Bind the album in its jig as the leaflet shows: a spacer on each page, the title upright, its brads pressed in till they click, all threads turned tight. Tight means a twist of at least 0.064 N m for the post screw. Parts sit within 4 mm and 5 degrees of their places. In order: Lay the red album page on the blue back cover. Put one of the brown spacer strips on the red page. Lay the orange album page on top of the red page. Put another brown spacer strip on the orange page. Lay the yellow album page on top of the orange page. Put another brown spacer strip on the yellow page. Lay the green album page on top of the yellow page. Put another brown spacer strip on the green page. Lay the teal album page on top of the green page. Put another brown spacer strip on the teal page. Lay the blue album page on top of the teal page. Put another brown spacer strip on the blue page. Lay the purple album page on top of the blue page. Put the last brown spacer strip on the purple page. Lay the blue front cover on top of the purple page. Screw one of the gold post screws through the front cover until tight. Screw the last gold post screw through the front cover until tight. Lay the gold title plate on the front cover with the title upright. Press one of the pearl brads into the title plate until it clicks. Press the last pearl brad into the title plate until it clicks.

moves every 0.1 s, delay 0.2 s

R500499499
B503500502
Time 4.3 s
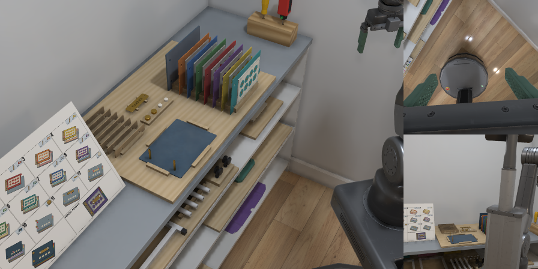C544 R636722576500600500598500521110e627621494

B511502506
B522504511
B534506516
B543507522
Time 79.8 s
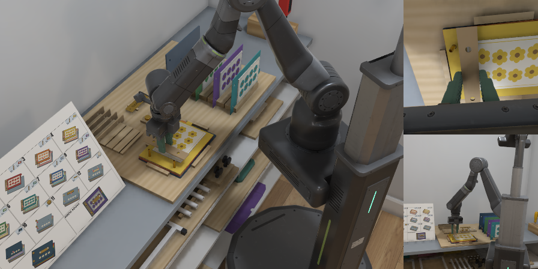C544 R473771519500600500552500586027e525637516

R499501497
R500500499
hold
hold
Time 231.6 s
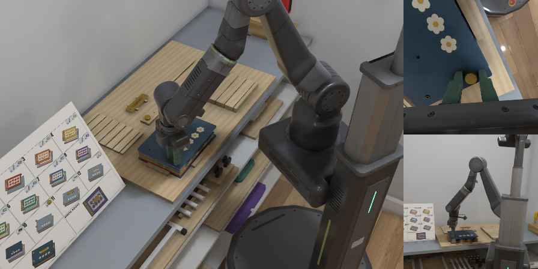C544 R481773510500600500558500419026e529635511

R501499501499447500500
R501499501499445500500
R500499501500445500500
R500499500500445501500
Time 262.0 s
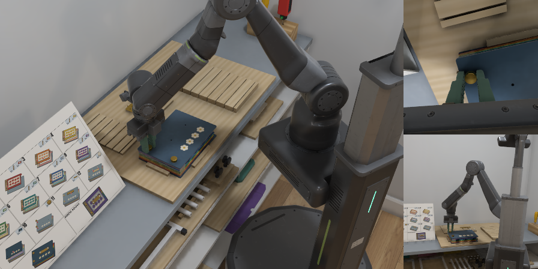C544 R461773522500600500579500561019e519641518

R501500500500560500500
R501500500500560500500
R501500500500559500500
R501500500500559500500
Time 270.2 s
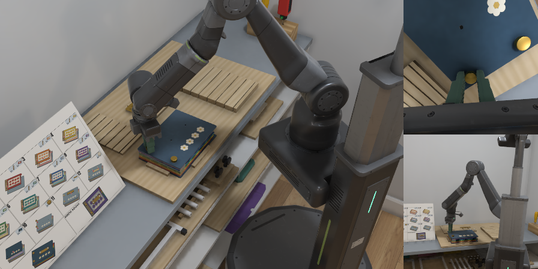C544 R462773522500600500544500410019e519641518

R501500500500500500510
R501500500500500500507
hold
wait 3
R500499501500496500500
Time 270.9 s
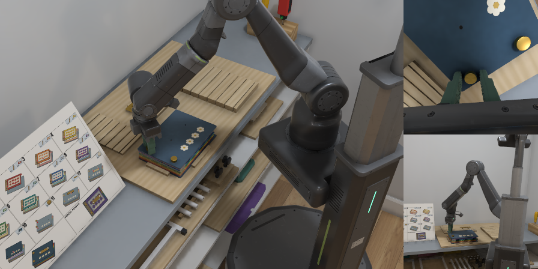C544 R462773522500600500544500410026e519641518

R500499501500477500500
R501499500500457500500
R501500500500447500500
R501500500500445500500
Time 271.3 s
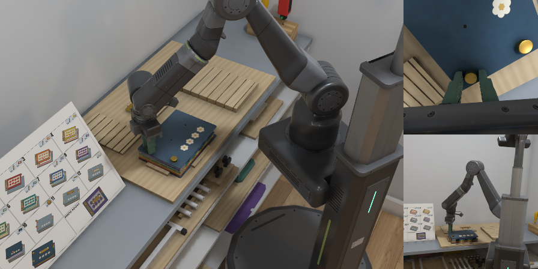C544 R461773522500600500564500423026e519641518

R501499501500445500500
R501499501499445500500
R501499500499445500500
R501499500500445500500
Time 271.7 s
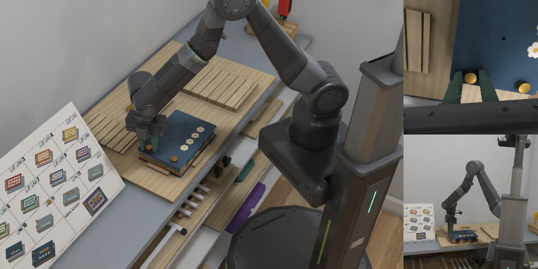C544 R462773522500600500600500494026e519641518

R501499500500445500500
R501500500500445500500
R500500501500445500500
R501499501500445500500
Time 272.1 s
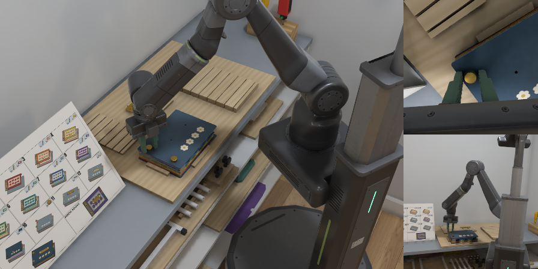C544 R462773522500600500572500570026e519641518

R501499500500445500500
R501499500500445500500
R501500500500445500500
R501500501500449500495
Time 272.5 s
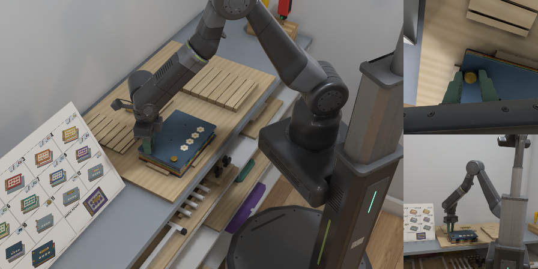C544 R462773522500600500497500600026e519641518

R501499500500468500500
R500499500
R500499500500498500500
R501500501500500500495
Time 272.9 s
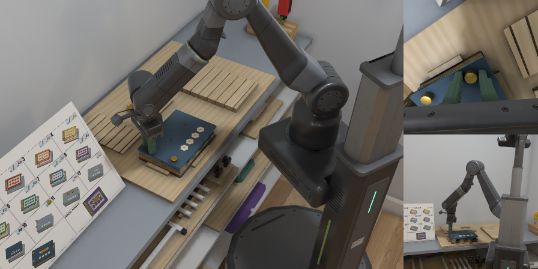C544 R462773522500600500443500582026e519641518

hold
R501500501500500500495
hold
R501500500500500500495
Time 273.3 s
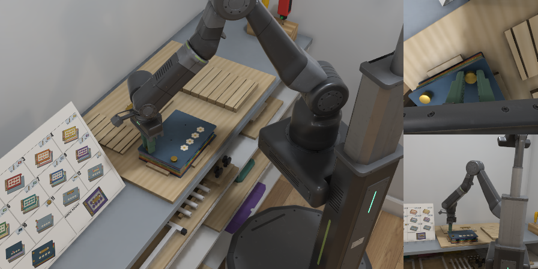C544 R461773522500600500442500581019e519641518

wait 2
R501500501500523500500
R501501501500546500500
R501501501500554500500
R501501500500555500500
R501501500500555500500
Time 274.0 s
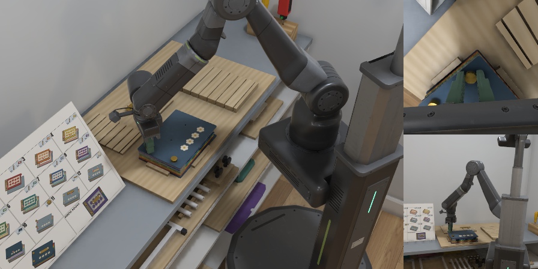C544 R461773522500600500481500598019e519641518

R501501500500555500500
R501501500500555500500
R501501500500555500500
R501501500500555500500
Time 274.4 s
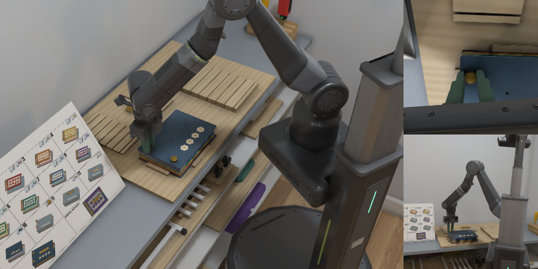C544 R461773522500600500560500580019e519641518

R501501500500556500500
R501501500500556500500
R501501500500556500500
R501501501500555500500
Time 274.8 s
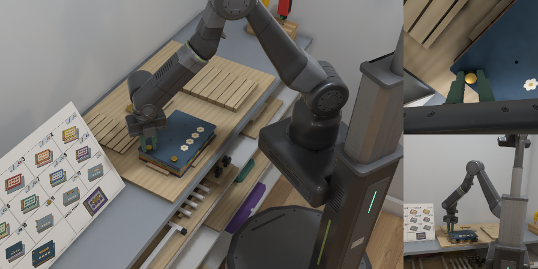C544 R461773522500600500599500511019e519641518

R501501501500555500500
R501500501501556500500
R501500500501552500500
R501500500500533500500
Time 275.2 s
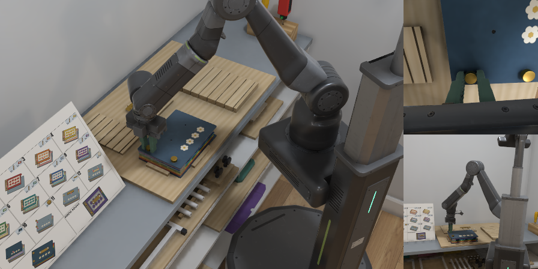C544 R461773522500600500582500443019e519642518

hold
hold
hold
R501500500500500500511
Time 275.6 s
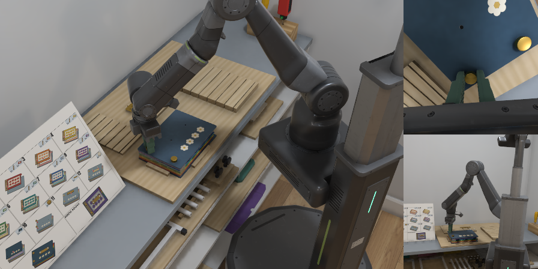C544 R462773522500600500545500410019e518642518

hold
hold
hold
hold
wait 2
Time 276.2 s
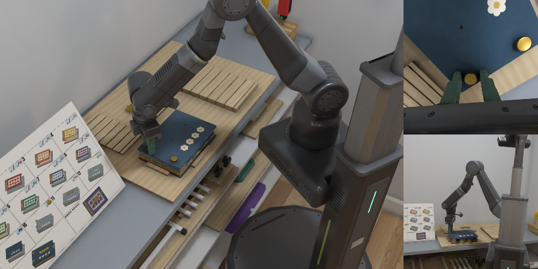C544 R462773522501600500545500410030e518642518

hold
R500493501
R500487502
R499483507500497501500
R498483516500495500514
R494487530500492500500
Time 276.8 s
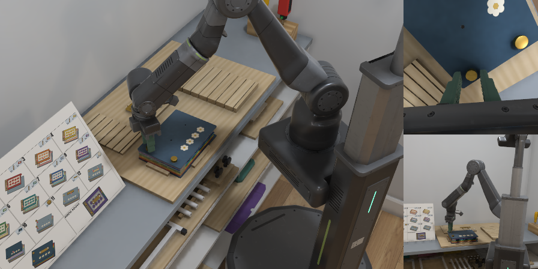C544 R461769523500600500546500411030e521639519

R490493543500489500500
R488497553500487500500
R488500558500486500500
R487502559500486500500
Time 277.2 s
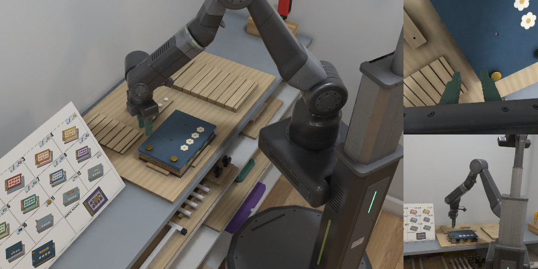C544 R457765540500600500559500419044e520639528

R487504557500486500500
R488509555500487500500
R489513553501487501500
R489516551501488501500
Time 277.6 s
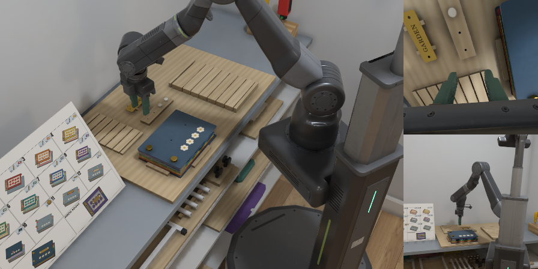C544 R451767565500600499575499433044e514645542

R490517546501489500500
R493516534500492500500
R496512521500495501500
R499506510
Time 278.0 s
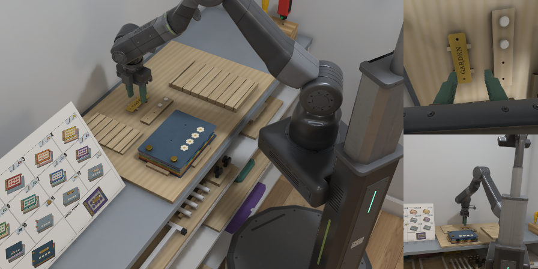C544 R446775584501600499584499446044e507654553

hold
hold
hold
hold
R501503499
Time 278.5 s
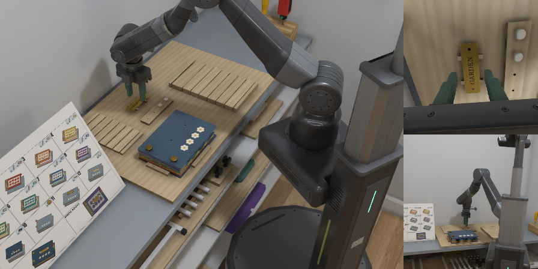C544 R446777587500600500585500448044e506655554

R501507499
R502510500
R502511500
R501509500
R501505499
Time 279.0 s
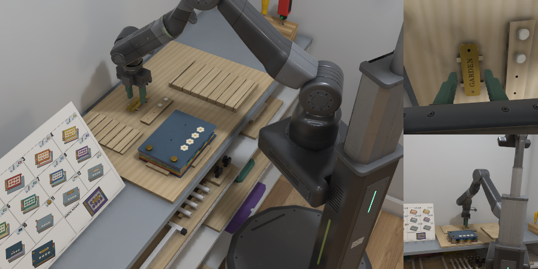C544 R446780587500600500585500448044e504657555

R501502499
hold
R501499500
R501499500500500500496
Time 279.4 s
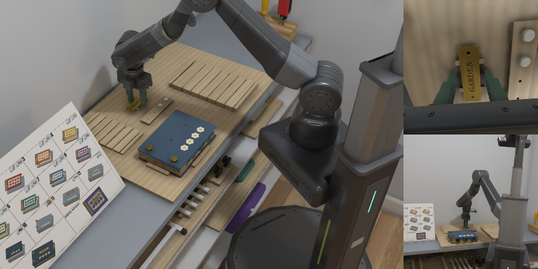C544 R446783587500600500585500448044e503658555

hold
hold
R501498500500500500496
hold
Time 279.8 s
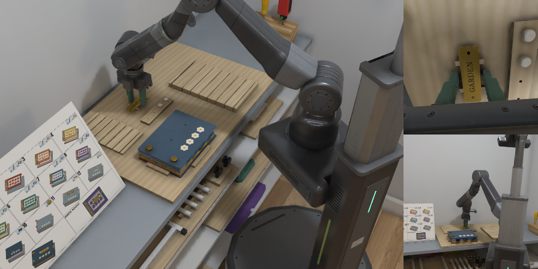C544 R446783587500600500585500448040e503658555

R501499500500500500496
hold
R501499499500500500496
hold
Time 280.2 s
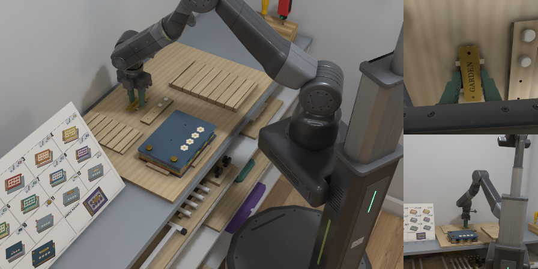C544 R446783587500600500585500448032e503659555

R501499500500500500496
hold
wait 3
R503490498
R505481495
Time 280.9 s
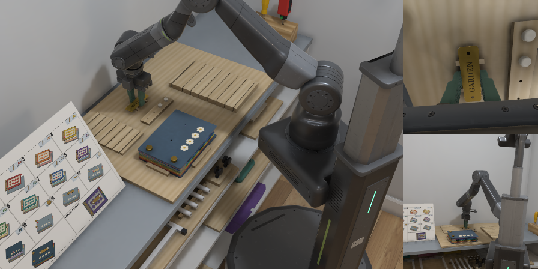C544 R446783587500600500585499448029e503659555

R510472488
R515469480
R523473470
R528482463
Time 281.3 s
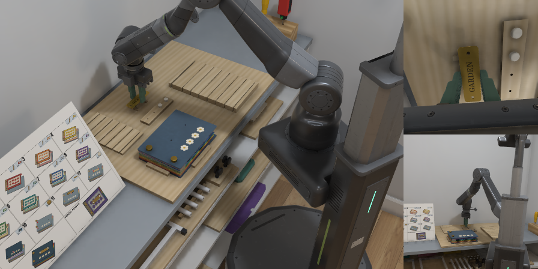C544 R448774583500600500585500448029e510650551

R532491458
R534497455500500500500
R535499454
R534499454
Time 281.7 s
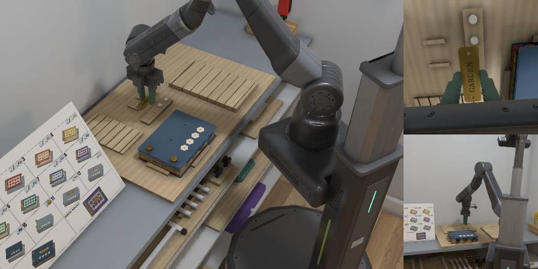C544 R461768567500600500585500448029e519640541

R532501457
R529502462
R522503472
R514503483
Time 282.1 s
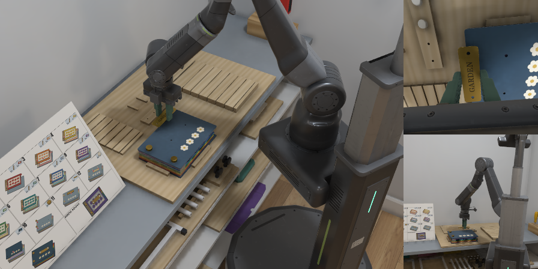C544 R475768548500600500585500448029e527634531

R506502493
hold
R501499500
R501499500
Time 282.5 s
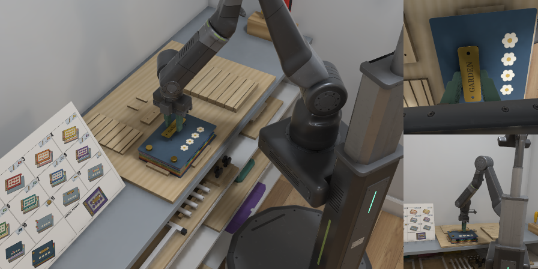C544 R480769541500600500585500448029e528633529

R502500500
R504502500
R507503499
R508505498
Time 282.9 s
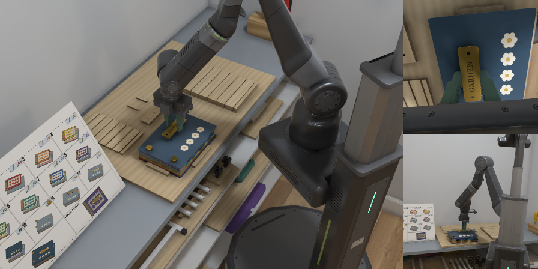C544 R480770541500600500585500448029e528633529

R508506497
R506506498
R502504500500500500510
R501502500500500500509
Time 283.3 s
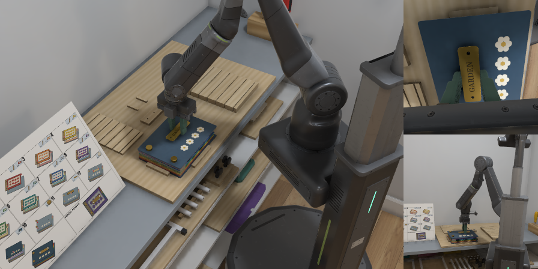C544 R483772540500600500585500448029e528634528

hold
R501499500
hold
hold
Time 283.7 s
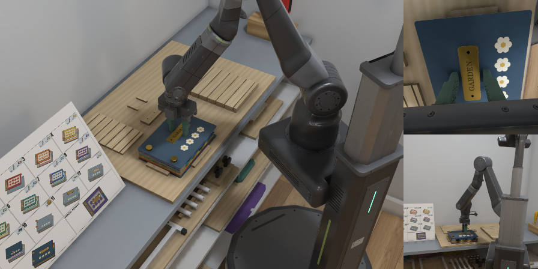C544 R483773540500600500585500448039e527634528

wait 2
R501493500
R500486502500500500496
R497483508
R494484517
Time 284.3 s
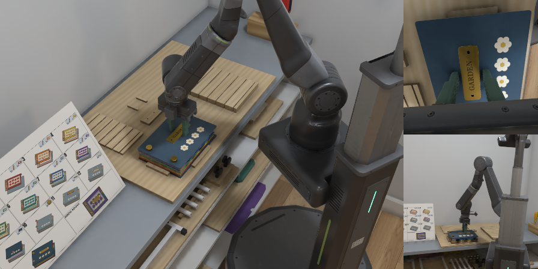C544 R483771540500600500585500448038e530632528

R488488532
R482494545500500500496
R479502552
R478507554500500500496
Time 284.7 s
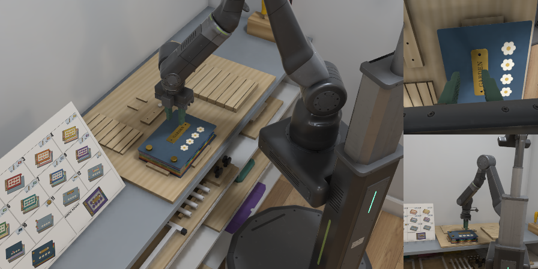C544 R479765550500600500585500448030e530632535

R480514552
R482519546
R487520534
R492516521
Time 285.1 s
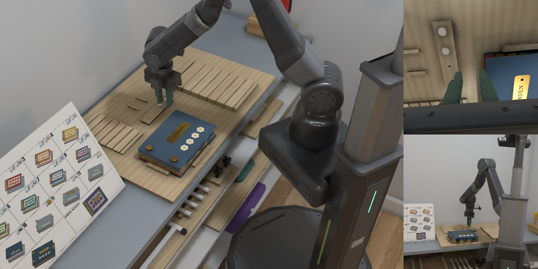C544 R469770573500600499585499448026e520640548

R497509510
hold
hold
hold
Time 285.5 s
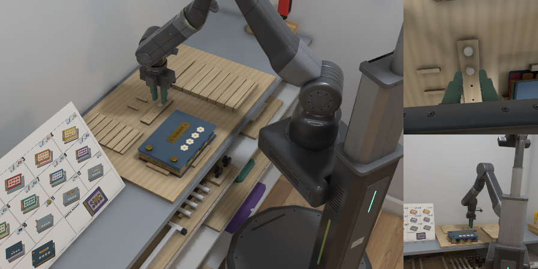C544 R466776581500600499585499448026e515645552

hold
hold
R501505499
R501511499
R501513500
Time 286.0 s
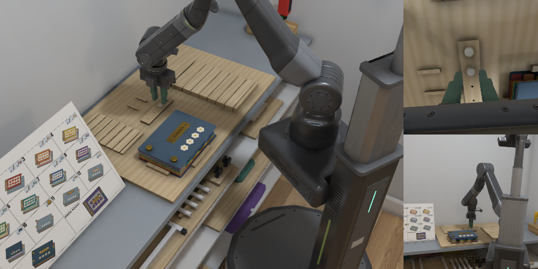C544 R466776581500600500585500448026e515645552

R501511500
R501506500
hold
hold
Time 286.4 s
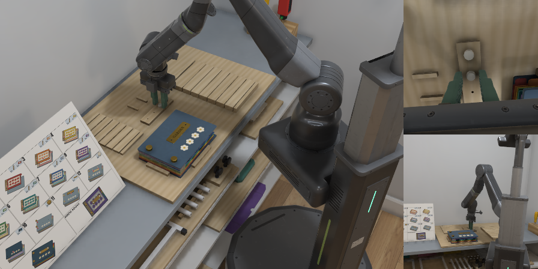C544 R466781581500600500585500448026e512648552

R501499499500500500493
hold
hold
R501499500
R501499500500500501493
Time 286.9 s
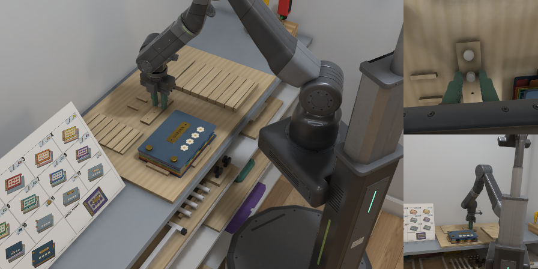C544 R466781581500600500585499448019e512648552

hold
R501499500500500500495
hold
R501499500500500500495
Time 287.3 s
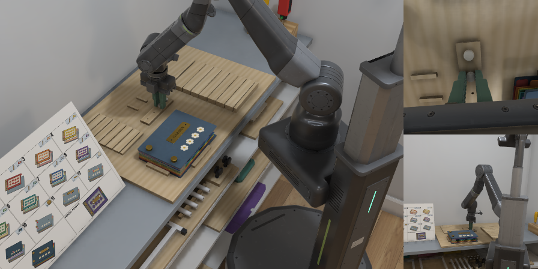C544 R466781581500600500585500448014e512648552

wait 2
R501493499
R502485497
R503475490
R505469482
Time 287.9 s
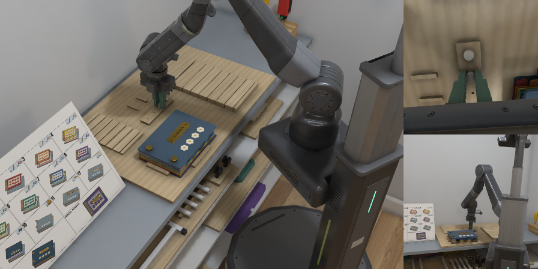C544 R466780581500600500585500448014e513647552

R509471471
R511478462
R512487454
R513493449
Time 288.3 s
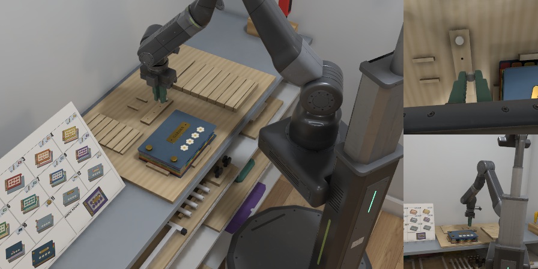C544 R468768571500600500585500448014e523637544

R513496448500500500500
R513496448
R513497451
R511499457
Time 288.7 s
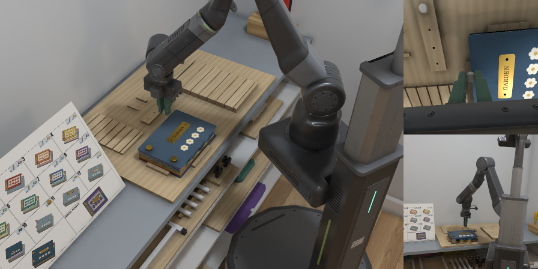C544 R473765549500600501585500448014e529633532

R508502469
R506503481
R503502492
hold
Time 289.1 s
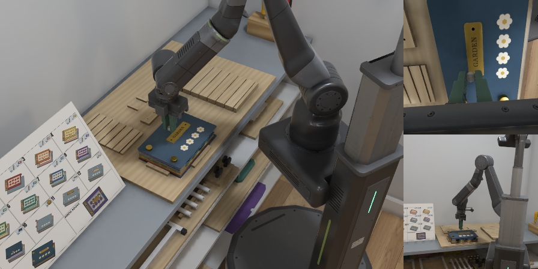C544 R477765533500600500585500448014e531632524

hold
hold
hold
hold
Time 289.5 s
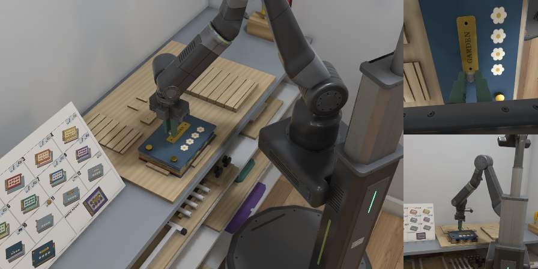C544 R478766532500600500585500448014e531632524

R501506501
R501511501
R501512500
R501510500
R501507500
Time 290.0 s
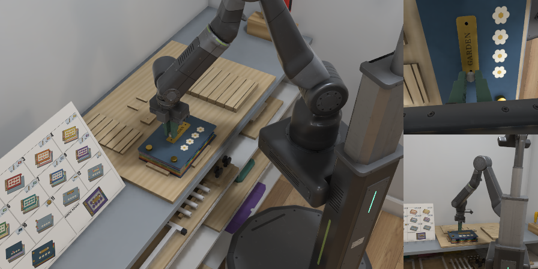C544 R478769532500600500585500448014e528634524

R501505501
R501504501
R501504500
R501505500
